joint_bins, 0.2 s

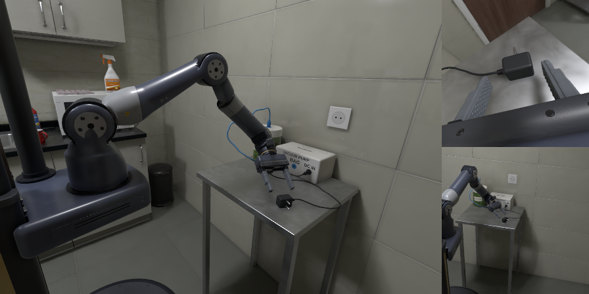R joints 19 72 59 -54 76 -49, 506 -336 51, -44 -68 -58, -85 53 1, 71. Torso joints 530. Base. Camera -113 -610 402, 71 63 -31, 67 -74 3

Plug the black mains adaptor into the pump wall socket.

129 132 125 129 131 129 148 128 128 128 128
